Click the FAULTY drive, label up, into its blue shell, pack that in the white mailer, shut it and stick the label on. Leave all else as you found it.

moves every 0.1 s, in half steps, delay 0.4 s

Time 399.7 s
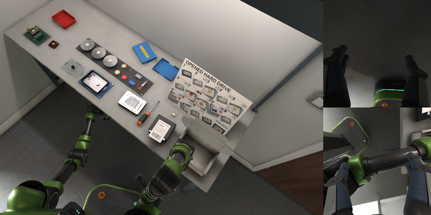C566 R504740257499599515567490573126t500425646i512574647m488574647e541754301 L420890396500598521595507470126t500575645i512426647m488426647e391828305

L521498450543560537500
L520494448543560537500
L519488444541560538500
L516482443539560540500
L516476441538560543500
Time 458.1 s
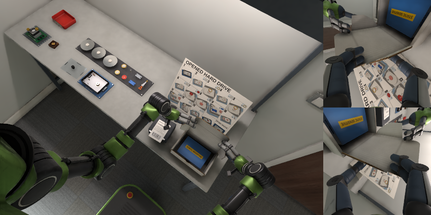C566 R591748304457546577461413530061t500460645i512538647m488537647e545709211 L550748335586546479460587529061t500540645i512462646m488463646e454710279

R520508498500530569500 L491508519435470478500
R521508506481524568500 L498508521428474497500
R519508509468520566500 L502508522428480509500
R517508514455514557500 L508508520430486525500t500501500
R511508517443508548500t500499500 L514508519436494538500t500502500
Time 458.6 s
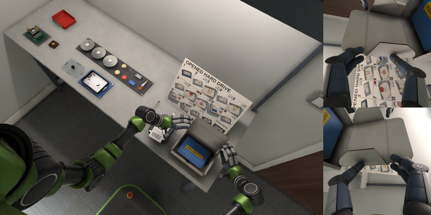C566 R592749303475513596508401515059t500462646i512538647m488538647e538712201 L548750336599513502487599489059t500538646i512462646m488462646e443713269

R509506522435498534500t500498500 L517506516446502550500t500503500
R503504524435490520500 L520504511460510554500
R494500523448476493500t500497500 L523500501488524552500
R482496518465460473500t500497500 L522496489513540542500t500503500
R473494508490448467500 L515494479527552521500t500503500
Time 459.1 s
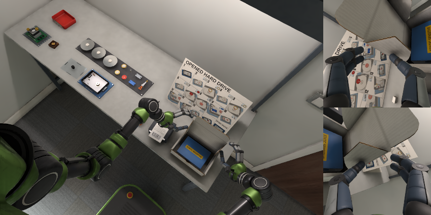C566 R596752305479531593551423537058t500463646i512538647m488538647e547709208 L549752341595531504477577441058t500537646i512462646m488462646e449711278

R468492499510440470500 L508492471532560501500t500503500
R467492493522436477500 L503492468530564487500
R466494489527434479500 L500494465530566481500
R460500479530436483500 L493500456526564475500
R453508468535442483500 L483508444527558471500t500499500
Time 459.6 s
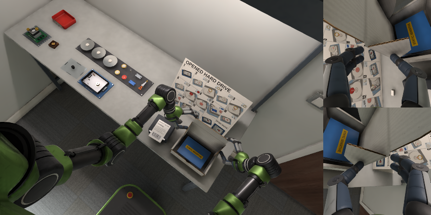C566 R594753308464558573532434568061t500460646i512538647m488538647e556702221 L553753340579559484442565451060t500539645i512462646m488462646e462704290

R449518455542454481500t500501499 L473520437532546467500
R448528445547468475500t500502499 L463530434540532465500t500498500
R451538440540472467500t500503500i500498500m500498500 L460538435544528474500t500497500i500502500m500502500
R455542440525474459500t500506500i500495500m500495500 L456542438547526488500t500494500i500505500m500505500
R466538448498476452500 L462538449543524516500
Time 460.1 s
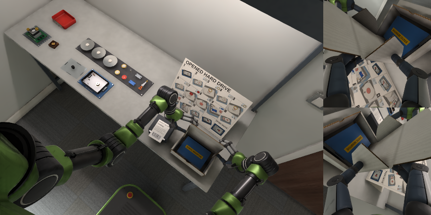C566 R586753304441552562491419558062t500459646i512538647m488538647e555702221 L551754331576552460441581493062t500542645i512462646m488462646e463704290

R476532455474482449500t500506500i500494500m500496500 L466536462539518540500t500494500i500506500m500504500
R488514466462488451500m500497500 L470540469535512554500t500494500i500506500m500503500
R494500473463490455500 L471546473533510555500m500503500
R498488480471492465500t500501500i500501500m500502500 L476542476526508544500t500504500i500498500m500495500
R497488484480494477500t500495500i500505500m500506500 L482530482517506530500i500498500
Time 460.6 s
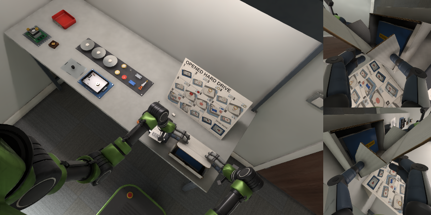C566 R577761292444558559458419540056t500462645i512537647m488534647e540711207 L542762318572558462450581530057t500538645i512463646m488466646e450711274

R497492490490498488500 L488516489509502516500i500498500
Rm500504500 L494508493
hold
hold
Li500502500
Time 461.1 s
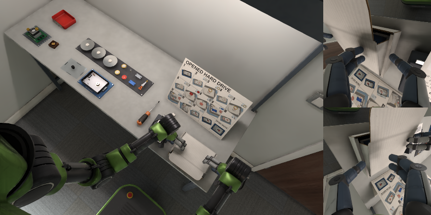C566 R576762287460583539436444553055t500463645i512535647m488536647e535712206 L537771314547584473430554547059t500538645i512461647m488464647e452711271

hold
Li500503500
R497496497t500504500i500496500m500496500
R485494492503498497500t500512500i500488500m500488500
R471490486507498494500i500488500m500488500 Li500503500
R451484477512498490500t500512500i500488500m500488500
R435478471515498487500t500512500i500488500m500488500 Li500504500
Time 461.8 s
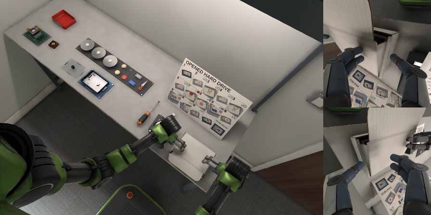C566 R576762287461583539436445554060t500461645i512537647m488538647e534712206 L536771314545585474429552548061t500539645i512460647m488462646e453711270

R425474466517496487500t500511500i500489500m500488500 L498500499502500501500
R423472465517496487500t500504499i500496499m500496499
R423474465519496486500t500513495i500488496m500489496
R423476467518496484500t500503499i500497499m500497499 Li500505499
R421482472520496484500t500512496i500490497m500490497
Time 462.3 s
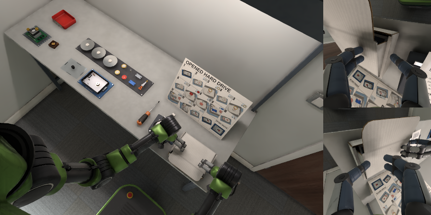C566 R568759283466583544432446549027t500478645i512521647m488522647e528713198 L536771314545585473430552548060t500539645i512461647m488462646e453711270

R417488475522496483500t500497503i500503502m500502502
R415498482526494482500t500503499i500497499m500497499 Li500505500
R415506488526494482500t500494503i500505502m500504502
R421518494524494482500
R434528501521496485500
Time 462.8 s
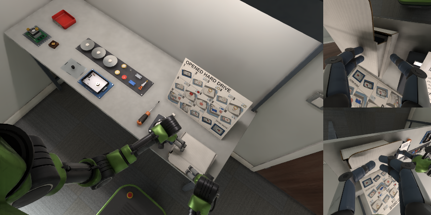C566 R551754277475580554424449540004t500489642i512511644m488511644e517713179 L536771314545586474429552548060t500539645i512461646m488462646e453711270

R455538509514496490500m500502501
R475542516
R494534521
R504524522502500499500
R510512518
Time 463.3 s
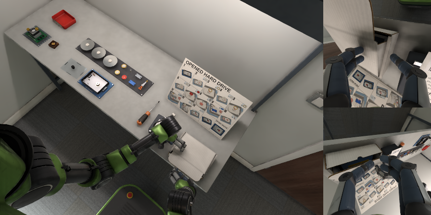C566 R535757277483573566416455529013t500484645i512515646m488514646e518709160 L536771314545586474429552548060t500539645i512462647m488462646e453711270

R508508512
R504506505
R498510501
R498520499
R495530497498500501500t500498501
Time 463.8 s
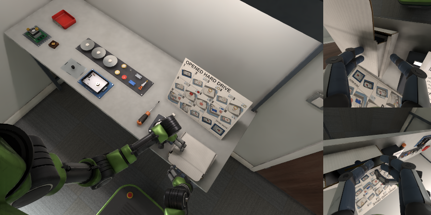C566 R534763281484572567415455527014t500484645i512515646m488515647e519710162 L536771314545586474429552548060t500539645i512462647m488462646e453711270

R494540495496500501500 L500498500i500502500
R494544495497500503500 Li500498500
R496540495497500503500 Li500497500
R496530495497500503500
R497518497 Li500498500
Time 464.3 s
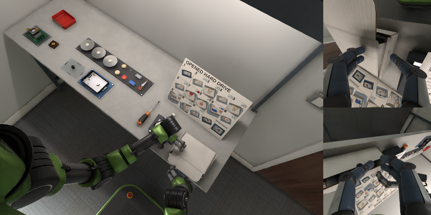C566 R534767281484572567415455528013t500485645i512515646m488515647e519710163 L536771314545586474429551548058t500539645i512465646m488462646e453711270

hold
hold
hold
R498508501t500501500 L505486511499506498500t500504500i500495500m500496500
R499518502 L516472525498514494500t500508500i500492500m500492500
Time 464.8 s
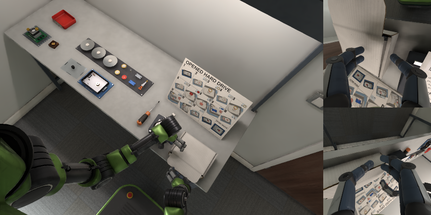C566 R533774280482573566416454529014t500484646i512515646m488515647e519710164 L536771314545586474429551548059t500539645i512463646m488462646e453711270

R499532504501500498500 L542462544499526490500t500507500
R502540508503502497500 L569460555500538487500
R505542511505502496500 L596470555502546485500
R505538511507500496500t500499500 L612482546501548483500
R507534510508500493500 L617500528501546483500
R507530508508500493500m500498500 L609512509501542483500
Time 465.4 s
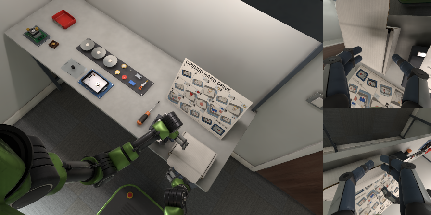C566 R533777280482573566416454529014t500484646i512515646m488515647e519711165 L539768317545584470434554553072t500545645i512457647m488456647e456710274

R504520507 L582532488506534484500
R504510505503500497500m500497500 L551544474509524487500
R501498502503500497500 L520542469504512493500
R501484502507500494500m500496499 L504530472498506499500
R501462502512500490500 L497516482494502502500
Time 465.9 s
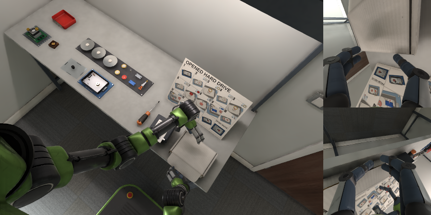C566 R535785283485570569414456527015t500484646i512515646m488517647e520711167 L563765325542579455463560571074t500546645i512455646m488455646e476699288

R504442505517500487500m500496499
R508430514519502486500m500496499
R513428523519500488500
R518442532m500495499
R524460537507500496500 Lt500498501
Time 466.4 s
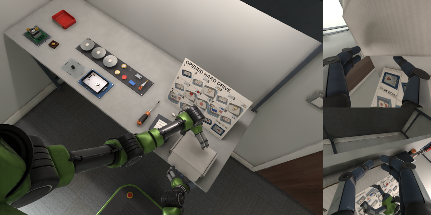C566 R535784283488568572413458524015t500484646i512515646m488516647e520711166 L569772320540577451475561575075t500547645i512455646m488455646e481696288

R525482541500500500500t500501500 Lt500497501
R525498541495500504500m500495498
R524506537481502512500 L493504492500498500500
R522506531468502520500 L493504490502498499500t500497500
R515502523465500523500 L493506490503498497500
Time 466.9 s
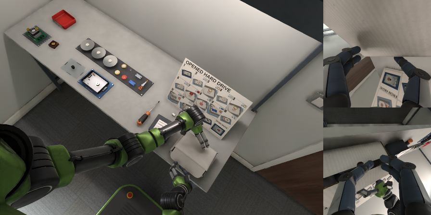C566 R539771287492561579410462520015t500484646i512515646m488516647e520710163 L569772320540577451475561575076t500548645i512455646m488455646e482696289

R509500516465500523500 L493506490505498496500
R505498509465500523500t500499500m500496499 L490506488508500493500
R504496505465500523500 L490506486514500490500
R499496498469500522500 L490508486516500489500
R496496495474500518500 L492508486517498489500
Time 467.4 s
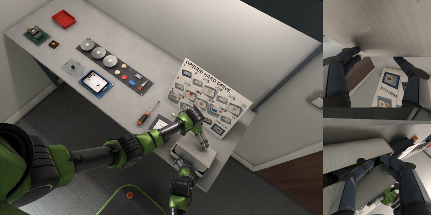C566 R544772294486570570414456526013t500484646i512515646m488515646e519713176 L569772320541578453475560576075t500547646i512455646m488455646e480697287

R493498492477500515500m500498500 L492510486517498489500
R493500490481500512500 L489510484517500489500
R493500492488500508500m500500501 L492510486516500489500
R493502492m500501501 L492510488514500490500
R492500486 L492514488517500489500i500500501
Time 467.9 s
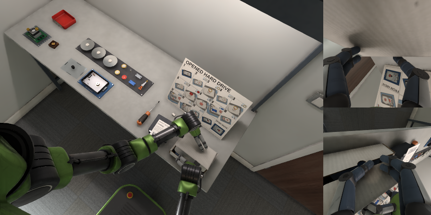C566 R544773295473581553422450537013t500484646i512515646m488513646e522714188 L569773319547579460480553582075t500546645i512455646m488455646e474702282

R488494481m500502500 L490518486521500487500
R481484472m500502500 L489522484527500486500t500501500i500501502
R478476469m500502500 L489526483530500487500i500502502
R480472468 L491528484533500486500i500508502
R485472477 L492526488531500486500t500501500i500515503
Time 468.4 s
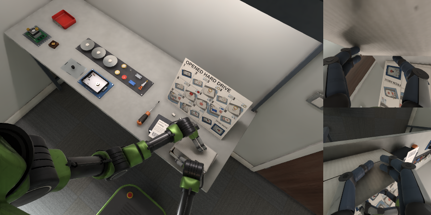C566 R542773293468583546425449541013t500484646i512515646m488513647e522714191 L568773319555577469484546587074t500545646i512453645m488455646e467706277

R492482486 L491528490524500491500i500519503
R496490495 Li500519502
Li500516500
L496506499506500500500i500517500
L496506499i500517500
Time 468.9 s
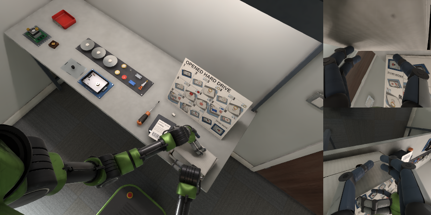C566 R538769287469583546425449542014t500484646i512515646m488515647e521714185 L567774317565573482489533594080t500546646i512444646m488455646e459710271

Li500518500
Li500518499
R501500502 Li500519499
Li500519499
R501500502 Li500519499
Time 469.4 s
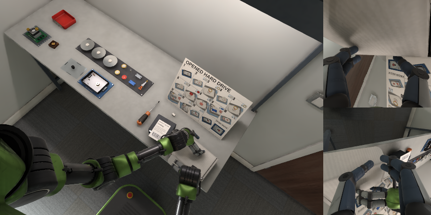C566 R537767286468583546425449541014t500484646i512515646m488515647e521714184 L567776317568572486490528595077t500546646i512450647m488455646e457711269

hold
hold
Li500519498
hold
R497502497502500499500
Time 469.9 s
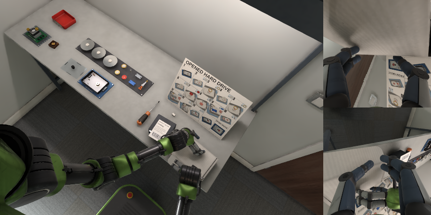C566 R538768286468583546425449541014t500484646i512515646m488515647e521714185 L568776317568572486490528595075t500546646i512453647m488455646e457711269

R491508490509502495500 Li500517499
R484516480517504487500
R473524466529506479500
R469530459538506472500
R468530455539506471500 Li500516500
R473534464536504475500
R480544475532504480500 Li500515500
R490552488523502487500
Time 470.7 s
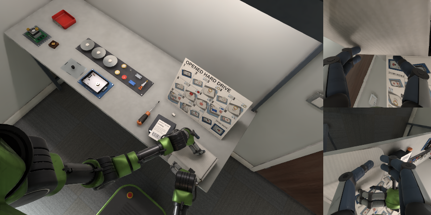C566 R536770284475581553422451539014t500484646i512515646m488515647e519713177 L568776317568572486490528595074t500546646i512455646m488455646e457711269

R498556499512502492500 Li500513500
R505552509
R509546516
R514536519 Li500513499
R516522520 Li500513499
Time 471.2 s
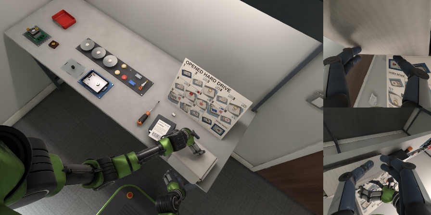C566 R531779277491568572415457530014t500484646i512515646m488515647e523709160 L568775317568572486490528595073t500546646i512457647m488455646e457711269

R516510520 Li500512499
R513504515
R507500510
hold
Li500511500
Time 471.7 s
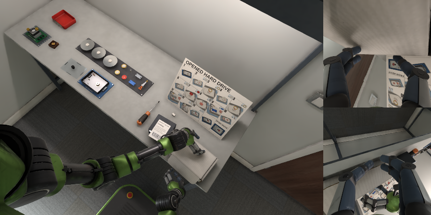C566 R533788280493567574414458530014t500484646i512515646m488515647e522711165 L568775317568572486490528595074t500546646i512456647m488455646e457711269

hold
hold
L498502499492502509500
Rt500501500 L504496499482502516500i500510500
L508490500466504527500
R498500501 L511486501455506537500i500505500
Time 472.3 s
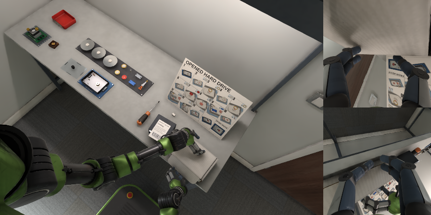C566 R535788282493567574414458530014t500484646i512515646m488515647e521711167 L568776317568572486490528595074t500546646i512456647m488455646e457711269

L513484500446508541500i500494500
R498498499 L512484498448508541500i500491500
R500482500503500497500 L508486498459506531500i500491500
R501462502507500494500 L501488498475506520500
R503444503510500493500t500499500 L497492497487504512500i500497500
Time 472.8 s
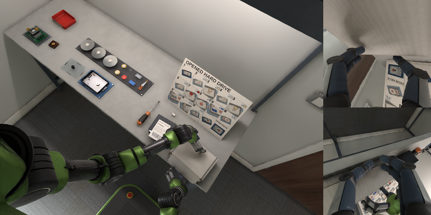C566 R535788283493567574414458530014t500484646i512515646m488515647e521711167 L569775317557577472486542590070t500546646i512465647m488455646e465707275

R504434505514500490500
R505432509514498490500 L498498499499500502500
R508436514512498490500
R515450523t500499500
R521470527
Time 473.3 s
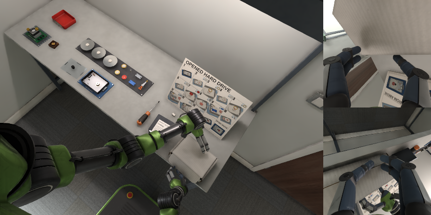C566 R536783283494565576413459529013t500485646i512515646m488515647e522710165 L570773316537577449479561576074t500546646i512455647m488455646e482696287

R522490533499500502500
R525502534493500506500t500499500
R522508531481502514500 L497500497501500498500
R518508526471502521500 L494500495505500496500
R512504519466500525500 L494500495507500494500
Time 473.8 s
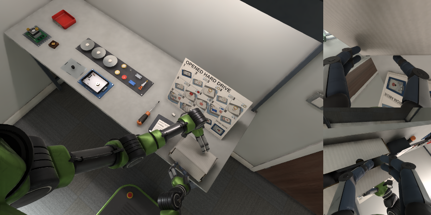C566 R538771286497560580411463525014t500484645i512515646m488515647e521710163 L570773316536577448478561576074t500546646i512455647m488455646e483696287

R508502512468500524500 L494500495507500494500
R504500507468500526500t500501500 L494502493510500491500
R501500504466500527500 L493504492514500490500
R498498501470500524500 L493506492517500487500
R495496497476500518500 L493506490517500489500
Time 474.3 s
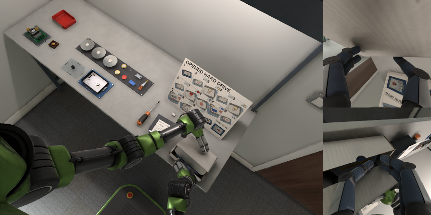C566 R543772292491570571416456531015t500483645i512515646m488515647e519713174 L570773316538578450479560577075t500547646i512455647m488455646e481697286

R494498495484500511500 L493506492514500492500
hold
Li500501500
hold
L496504495
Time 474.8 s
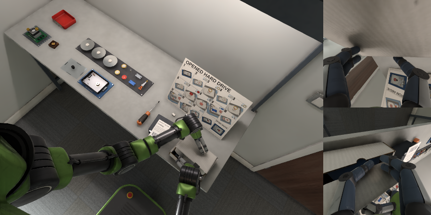C566 R544773293476580555424450542014t500484645i512515646m488515647e521714186 L569773315545578457484554582076t500547646i512454646m488455646e474702281

L496504495502502499500
R499498498499502502500 L498504494505502496500
R499496496495504506500m500499499 L500506492510504493500i500501501
R498498494492504507500 L499508490514504490500
R496500495492502507500 L497508490516502489500
R496504495 L497510490516502489500
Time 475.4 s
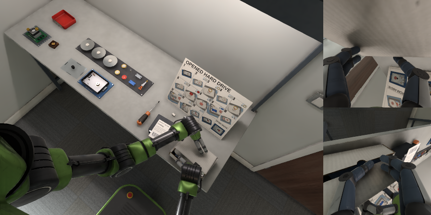C566 R543773292474582552425449543014t500484645i512515646m488515647e521714188 L569773315547579459485552584075t500547646i512454646m488455646e473703280

R494504493 L498510492516500489500
R493502490 L498510492516500489500
R490494486500502500500m500501500 L498510492517500489500
R483486478m500501501 L498510494519500488500
R477476471 L498508494519500486500
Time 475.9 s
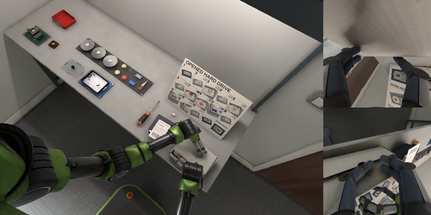C566 R542773291471583548428448546013t500484645i512515646m488514646e522714190 L569774314552578464490547588075t500547646i512455646m488455646e468706277

R474472470 L496508495521500485500
R477470473 L496508495519500486500
R483476478 L496508495517500487500i500502500
R487484485 L497508497514500490500
R493492492 L499506496510500493500i500503500
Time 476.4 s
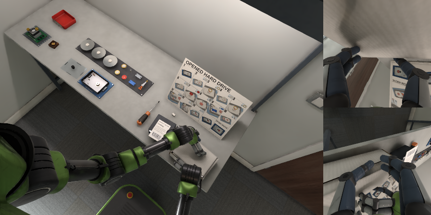C566 R540771288472583548429448547014t500484645i512515646m488515647e521714186 L569775314558577473494537593076t500547646i512454647m488455646e463709273

R497496497
hold
hold
R501492498t500504500i500497500m500495500 L499492504500500500500t500496500i500506500m500504500
R505482494t500505500i500496500 L500478513t500488500i500513500m500512500
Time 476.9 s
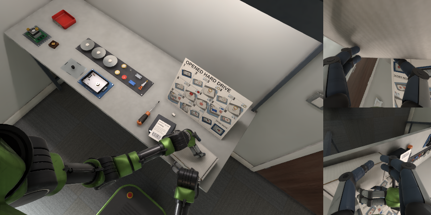C566 R536767284472583549429448547014t500484645i512515646m488515647e520714181 L569776313565573481497528596076t500547646i512453647m488455646e458710269

R521470494499500502500t500505500i500496500m500494500 L491452526t500488500m500512500
R540464494497500505500t500505500i500496500m500494500 L477430534499498498500t500488500i500512500m500512500
R577474506493502512500t500505500i500496500m500494500 L451420531490488495500t500488500i500512500m500512500
R609492515491502517500t500505500i500496500m500495499 L429424519480476489500t500492498i500506499m500506499
R635508524490500524500i500496500 L416448498470460484500t500497500i500502500m500502500
